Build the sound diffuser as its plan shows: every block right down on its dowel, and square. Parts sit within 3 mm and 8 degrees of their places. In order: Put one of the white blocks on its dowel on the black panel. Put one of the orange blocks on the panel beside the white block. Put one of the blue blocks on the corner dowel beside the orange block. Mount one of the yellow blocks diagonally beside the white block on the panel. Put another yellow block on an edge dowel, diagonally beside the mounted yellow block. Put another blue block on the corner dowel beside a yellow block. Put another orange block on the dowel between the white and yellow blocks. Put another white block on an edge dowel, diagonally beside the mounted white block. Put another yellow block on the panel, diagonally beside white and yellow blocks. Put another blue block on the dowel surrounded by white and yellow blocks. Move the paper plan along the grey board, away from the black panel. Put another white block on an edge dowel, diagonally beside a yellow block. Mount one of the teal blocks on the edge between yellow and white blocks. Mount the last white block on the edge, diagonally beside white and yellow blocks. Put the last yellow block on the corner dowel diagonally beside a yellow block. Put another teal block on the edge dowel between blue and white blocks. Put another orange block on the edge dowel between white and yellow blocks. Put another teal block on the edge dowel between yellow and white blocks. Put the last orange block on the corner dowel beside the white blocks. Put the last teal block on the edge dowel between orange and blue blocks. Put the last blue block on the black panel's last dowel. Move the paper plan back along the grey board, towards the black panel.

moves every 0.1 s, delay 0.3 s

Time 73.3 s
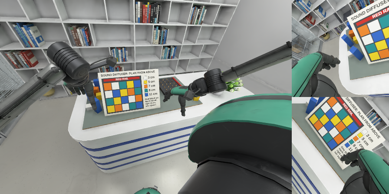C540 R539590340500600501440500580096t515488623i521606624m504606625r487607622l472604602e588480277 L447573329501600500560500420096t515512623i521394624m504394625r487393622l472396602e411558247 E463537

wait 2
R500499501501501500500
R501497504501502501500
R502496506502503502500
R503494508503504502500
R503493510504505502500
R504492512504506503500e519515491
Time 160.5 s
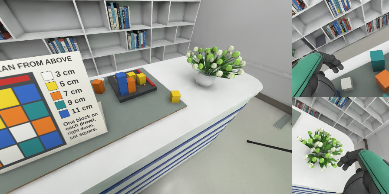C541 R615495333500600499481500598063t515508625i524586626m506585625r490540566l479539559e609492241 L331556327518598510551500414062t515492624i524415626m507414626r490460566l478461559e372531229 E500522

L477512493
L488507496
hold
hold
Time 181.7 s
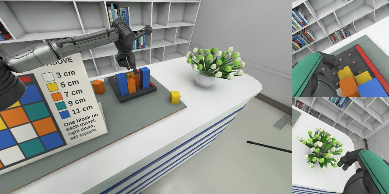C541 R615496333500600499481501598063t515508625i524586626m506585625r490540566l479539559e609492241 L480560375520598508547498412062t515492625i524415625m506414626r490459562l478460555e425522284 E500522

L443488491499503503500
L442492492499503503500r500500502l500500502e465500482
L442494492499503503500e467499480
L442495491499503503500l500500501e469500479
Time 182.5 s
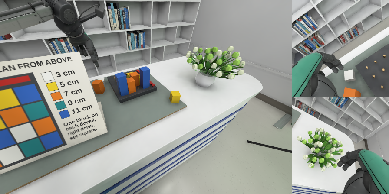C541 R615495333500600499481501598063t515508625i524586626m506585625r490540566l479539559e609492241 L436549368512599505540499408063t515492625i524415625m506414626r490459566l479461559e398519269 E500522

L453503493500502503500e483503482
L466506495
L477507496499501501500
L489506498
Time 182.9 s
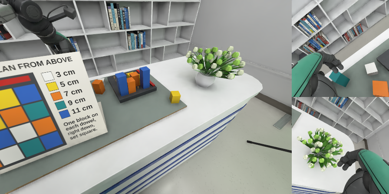C541 R615495333500600499481501598063t515508625i524586626m506585625r490540566l479539559e609492241 L414550365509600503537500407063t515492625i524415625m506414626r490459566l479461560e390521262 E500522

L496502499
hold
hold
hold
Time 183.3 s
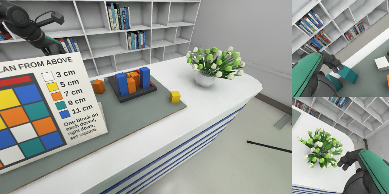C541 R615496333500600499481501598063t515508625i524586626m506585625r490540566l479539559e609492241 L408552364508600502536499407063t515492625i524415625m506414626r490459566l479461560e388522260 E500522

hold
B497505500
B492515500
B485527500
L495499498501500500500 B480536500
B476543500
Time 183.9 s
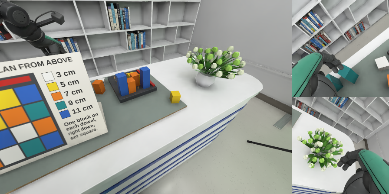C541 R616496333499600499481501598063t515508625i524586626m506585625r490540566l479539559e609492241 L408551364507600502536499407063t515492625i524415625m506414626r490459566l479461560e388522260 E500522

B474547500
B473548500
B474547500
B476543500
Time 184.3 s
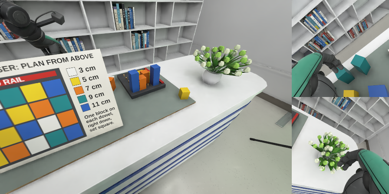C541 R615495333500600499481501598063t515508625i524586626m506585625r490540566l479539559e609492241 L408552364507600503536500407063t515492625i524415625m506414626r490459566l479461560e388522260 E500522

B480536500
B486526501
B492515500
hold
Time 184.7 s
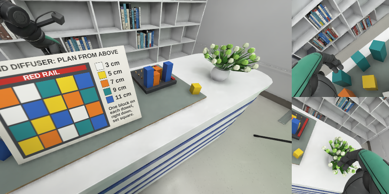C541 R615495333500600500481500598063t515508625i524586626m506585625r490540566l479539559e610492241 L408552364507600503536500407063t515492625i524415625m506414626r490459566l479461560e388522260 E500522

hold
hold
hold
hold
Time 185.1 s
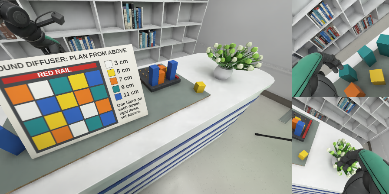C541 R616496333500600499481501598063t515508625i524586626m506585625r490540566l479539559e609492241 L408552364507600502536500407063t515492625i524415625m506414626r490459566l479461560e387522260 E500522

hold
hold
hold
hold
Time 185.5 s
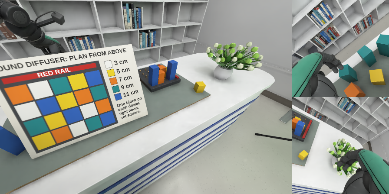C541 R615495333500600499481501598063t515508625i524586626m506585625r490540566l479539559e609492241 L408552364507600503536500407063t515492625i524415625m506414626r490459566l479461560e388522260 E500522

hold
L494497499
L486495498500501501500
L473499496500502502500
L462506495499502502500
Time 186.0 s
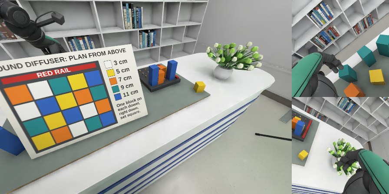C541 R615495333500600499481501598063t515508625i524586626m506585625r490540566l479539559e609492241 L408552364507600503536500407063t515492625i524415625m506414626r490459566l479461560e387522260 E500522

L454513494499502502500
L452517494500503502500
L453523494500503503500
L455527495499503503500e494507492
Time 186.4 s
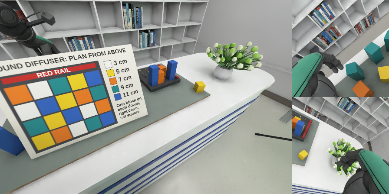C541 R615496333500600499481501598063t515508625i524586626m506585625r490540566l479539559e609492241 L396552363505600501534500406063t515492625i524415625m506414626r490459566l479461560e385524256 E500522

L461533496499502503500e495508493
L468538496500502502500e495510494
L478541497
L487535499
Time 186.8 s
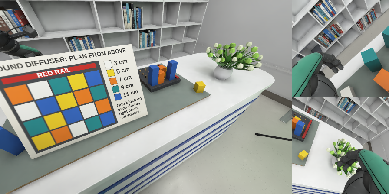C541 R615496333500600500481500598063t515508625i524586626m506585625r490540566l479539559e609492241 L375564361501600500529500404063t515492625i524415625m506414626r490459566l479461560e382528253 E500522

L494528499500500501500
L498520499
L500510500
L500504500
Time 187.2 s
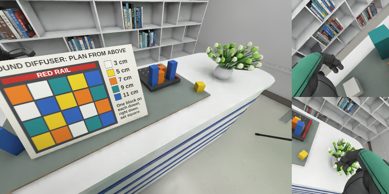C541 R615495333500600499481501598063t515508625i524586626m506585625r490540566l479539559e609492241 L369579360500600500528500404063t515492625i524415625m506414626r490459566l479461560e381532252 E500522

hold
hold
hold
L501506499t500495500i500505500m500506500
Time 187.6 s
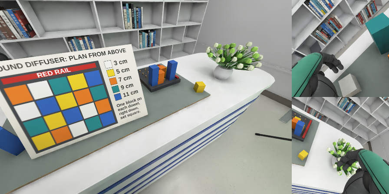C541 R615496333500600499481501598063t515508625i524586626m506585625r490540566l479539559e609492241 L369582360499600500528500404063t515492625i524415625m506414626r490459566l479461560e381533252 E500522

L501512498t500489500i500511500m500511500
L500515498t500489500i500512500m500512500
L500512499t500489500i500510500
L500507499t500497500m500506500
Lt500497500i500503500
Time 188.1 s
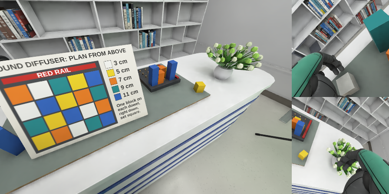C541 R615496333500600499481501598063t515508625i524586626m506585625r490540566l479539559e609492241 L369585360499600500528500404045t515484625i524424626m506424626r490459566l479461560e380534251 E500522

Lt501493498i499505499m500504498r500500499
L500499500t502477494i498511497m500511496r500500497l500500498
L500492500t503465488i498518495m500516493
L501480500t503468490i498516496m500515495r500500497l501500497
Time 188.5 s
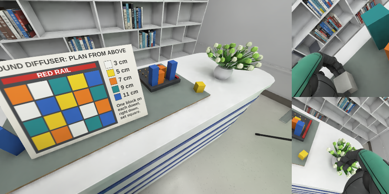C541 R615496333500600499481501598063t515508625i524586626m506585625r490540566l479539559e609492241 L369587360499600500528500404037t515480625i524429626m506428626r490459566l479461560e380535251 E500522

L504465500t502470491i499517496m499515495r500500497
L508455501t502473492i498515496m499514496l501499497e501485500
L516450503500501499500t502476494i499513497m499512497r499500497
L523451505t502481496i499510498m500509498l500500498
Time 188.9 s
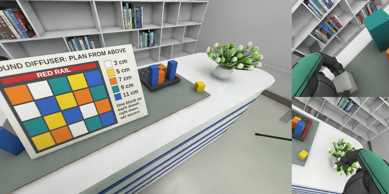C541 R615496333500600499481501598063t515508625i524586626m506585625r490540566l479539559e609492241 L369580360499600500528500404034t515478624i524430625m507429625r491460563l479461557e380533251 E500522

L532455507500502500500t501485497i499508498m500507498r500500497l500500498
L539462507t501489498i499506499m500506498l500500498
L546470508500502500500t501491498i499505499m499504498r500499497l500499498
L550477510500502500500t501492499i500504499m499504499e513487516
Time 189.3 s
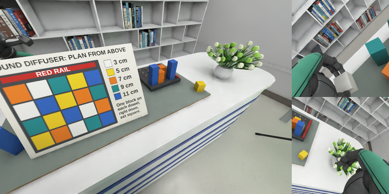C541 R615495332500600499481501598063t515508625i524586626m506585625r490540566l479539559e609492241 L378561361500600500527500404035t515479624i524430625m507429626r490460560l479461554e382526253 E500522

L553484511499503500500t501490498i500505499l500499499
L554489511t501484497i499507498m500507498r500499499l500499499
L554493510500502500500t501481496i499509498m500508497
L554494511500503500500r500498499
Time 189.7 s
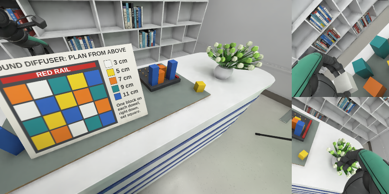C541 R615495333500600499481501598063t515508625i524586626m506585625r490540566l479539559e609492241 L400551366500600500524500403036t515480624i524430625m506429626r490459557l479459552e387522259 E500522

L554494511500503499500t502480495i499510498m500509497l500499500e521493519
L554494511500503499500e524491520
L550494510e524492518
L543495508500502500500t501481496e522494515
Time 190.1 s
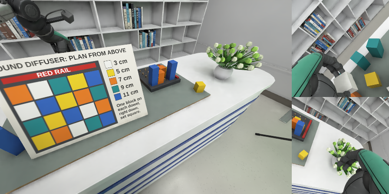C541 R615495333500600499481501598063t515508625i524586626m506585625r490540566l479539559e609492241 L419549369500600500521500402035t515479624i524430625m506429625r490457556l478459551e395520267 E500522

L533497506
L523498504500501500500
L512498503t501483496i499509498m499508498
hold
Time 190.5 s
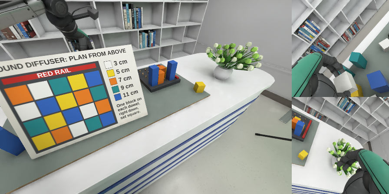C541 R615496333500600499481501598063t515508625i524586626m506585625r490540566l479539559e609492241 L438547373500600500518500402035t515479624i524430625m506429625r490457556l478458551e404517274 E500522

hold
L499500499
hold
Lt501484497m500507498 B500498501
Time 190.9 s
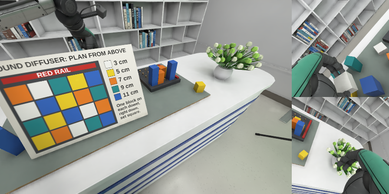C541 R615496333500600499481501598063t515508625i524586626m506585625r490540566l479539559e609492241 L440547374500600500518500402035t515479624i524430625m506429625r490457556l478458551e406517275 E500522

B501492505
B503482510
Li499508498 B506471515
B508462520
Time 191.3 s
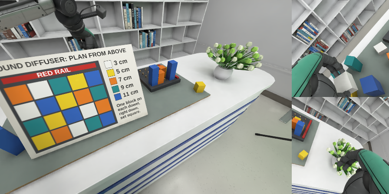C541 R615495333500600499481501598063t515508625i524586626m506585625r490540566l479539559e610492241 L440547373500600500518500402035t515480624i524430625m506429625r490457556l478458551e406517275 E500522

B509454525
B511446529
B512440533
B514435536
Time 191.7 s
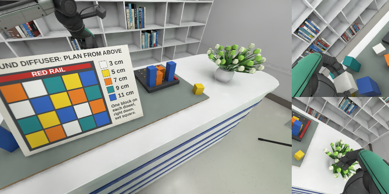C541 R616496333500600499481501598063t515508625i524586626m506585625r490540566l479539559e609492241 L440547373500600500518500402035t515480624i524430625m506429625r490457556l478458551e406517275 E500522

B514431538
B516427539
B516426540
B516427540
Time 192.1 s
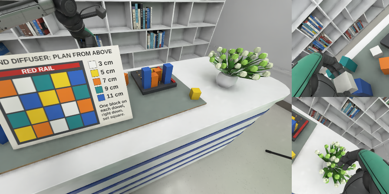C541 R615495333500600500481500598063t515508625i524586626m506585625r490540566l479539559e609492241 L440547373500600500518500402035t515480624i524430625m506429625r490457556l478458551e406517275 E500522

B514429539
B514432537
B513437534
B512443530
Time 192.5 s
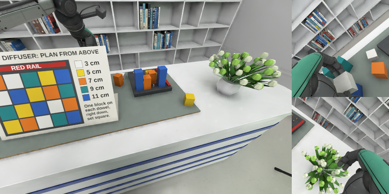C541 R616496333500600499481501598063t515508625i524586626m506585625r490540566l479539559e609492241 L440547373500600500518500402035t515480624i524430625m506429625r490457556l478458551e405517275 E500522

B510450527
B508458523
B506468518
B504477512
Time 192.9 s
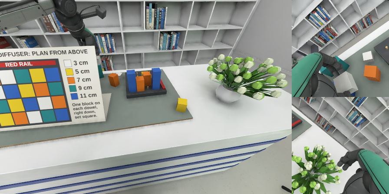C541 R616496333500600499481501598063t515508625i524586626m506585625r490540566l479539559e607492239 L440547373500600500518500402035t515480624i524430625m506429625r490457556l478458551e404517275 E500522

B503487507
hold
hold
hold
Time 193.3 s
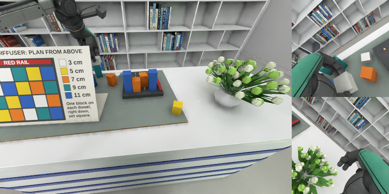C541 R615496333500600499481501598063t515508625i524586626m506585625r490540566l479539559e609492241 L440547373500600500518500402035t515480624i524430625m506429625r490457556l478458551e405517275 E500522

hold
hold
hold
hold
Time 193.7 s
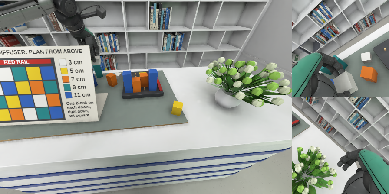C541 R615495333500600499481501598063t515508625i524586626m506585625r490540566l479539559e609492241 L440547373500600500518500402035t515480624i524430625m506429625r490457556l478458551e406517275 E500522

hold
L507498501
L515498504500501500500
L529503508
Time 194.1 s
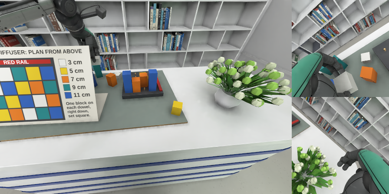C541 R615495333500600499481501598063t515508625i524586626m506585625r490540566l479539559e609492241 L440547373500600500518500402035t515480624i524430625m506429625r490457556l478458551e406517275 E500522

L538510511500502500500
L546517512500503500500
L548520513
L547525512501502500500e534507514
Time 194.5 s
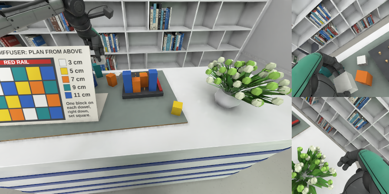C541 R615495333500600499481501598063t515508625i524586626m506585625r490540566l479539559e609492241 L450548376500600499516499401035t515480624i524430625m506429625r490457556l478458551e413518279 E500522

L543529511501502500500e532508511
L533532508
L523532506500501500500
L512528504
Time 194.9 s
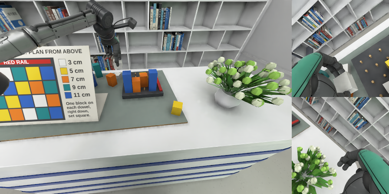C541 R615496333500600499481501598063t515508625i524586626m506585625r490540566l479539559e609492241 L469558381500600499513499401035t515480624i524430625m506429625r490457556l478458551e426521284 E500522

L506521502
L501511500
hold
hold
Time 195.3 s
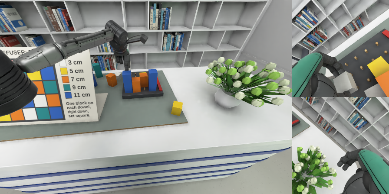C541 R615496333500600499481501598063t515508625i524586626m506585625r490540566l479539559e609492241 L475570383500600499512499401035t515480624i524430625m506429625r490457556l478458551e432526286 E500522

hold
hold
L500501500501500500500
L501504499502500501500
L501511499
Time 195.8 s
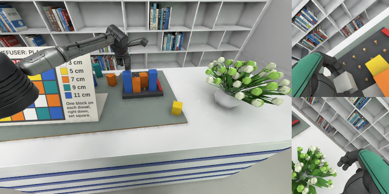C541 R615496333500600499481501598063t515508625i524586626m506585625r490540566l479539559e609492241 L475571383500600499512499401035t515480624i524430625m506429625r490457556l478458551e431526286 E500522

L500516499
L500517500
L500514500
L500512500
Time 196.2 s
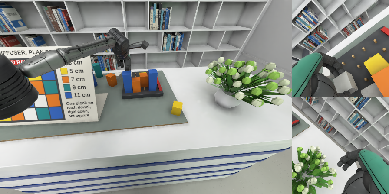C541 R615496333500600499481501598063t515508625i524586626m506585625r490540566l479539559e609492241 L476576383499600501512501401035t515480624i524430625m506429625r490457556l478458551e430528286 E500522

L499511500
L500507500
L500503500
hold
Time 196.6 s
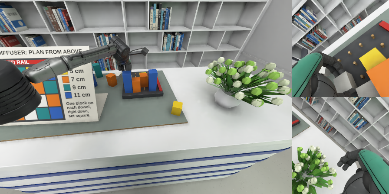C541 R615496333500600499481500598063t515508625i524586626m506585625r490540566l479539559e609492241 L476580383499600501512501401035t515480624i524430625m506429625r490457556l478458551e430531286 E500522

hold
L500500500t501491499i500504499m500504499
Lt500501500i500501500m500501500
Li500499500m500499500
Lt500501500i500498500m500498500
L500499500t500501500i500497500m500497500
L499497500t500502500i500497500m500497500
L500489500t500508500i500491500m500491500r500502504l501502502
L502479499t500511500i500488500m500488500r500501503l500501503e501488500
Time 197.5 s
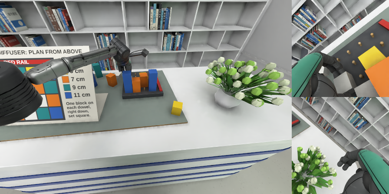C541 R615496333500600499481501598063t515508625i524586626m506585625r490540566l479539559e609492241 L476581383499600501512501401040t515482625i524428625m506427626r490457556l478458551e430531286 E500522

L506464499500501499500t500508500r500502507l501502505e504482499
L511453499501503499500t500503500l500501504e507479499
L518446497501505498500r500500504e510478498
L524449492501506497500r500500502l500500502
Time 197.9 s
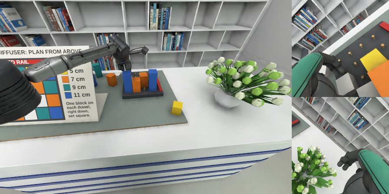C541 R615495333500600499481501598063t515508625i524586626m506585625r490540566l479539559e609492241 L477573382500600501512501401061t515492625i524416625m506416626r490459560l478460554e431527286 E500522

L530458481501507496500r500500502
L534471469501508496500l500500502
L534486459501508497500
L534496454501507497500r500500501e481494495
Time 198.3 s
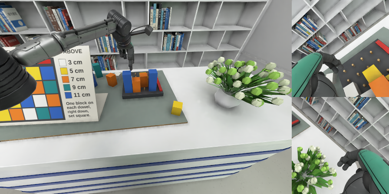C541 R615496333500600499481501598063t515508625i524586626m506585625r490540566l479539559e609492241 L486554379504600503504502400062t515492625i524415625m506414626r490459564l478460558e433519285 E500522

L535502453501507496500
L538503454500508495500l501501501
L540505457500509495500
L541509459500509496500
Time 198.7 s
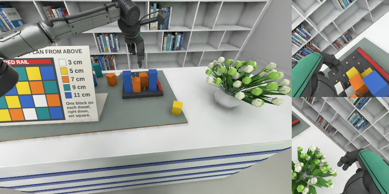C541 R615496333500600499481501598063t515508625i524586626m506585625r490540566l479539559e609492241 L498550364508600504495504400062t515492625i524415625m506414626r490459566l478460559e426517283 E500522

L541517462501509496500e504505502
L539524464501509496500e506508503
L537532467501509496500e507512504
L534536470501508496500
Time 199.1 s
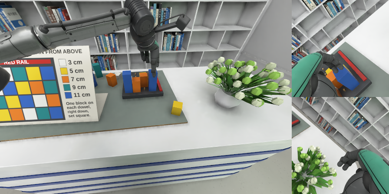C541 R615496333500600499481501598063t515508625i524586626m506585625r490540566l479539559e609492241 L516554345515599504482507402062t515492625i524415625m506414626r490459566l479461560e426518284 E500522

L529538474500507496500
L524536478500506497500
L516530484500504498500
L510522490501502498500
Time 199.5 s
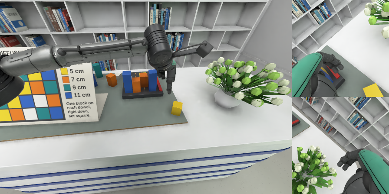C541 R615496333500600499481501598063t515508625i524586626m506585625r490540566l479539559e609492241 L530567333521598504472509405062t515492625i524415625m506414626r490459566l479461560e429524286 E500522

L504512496
hold
hold
hold
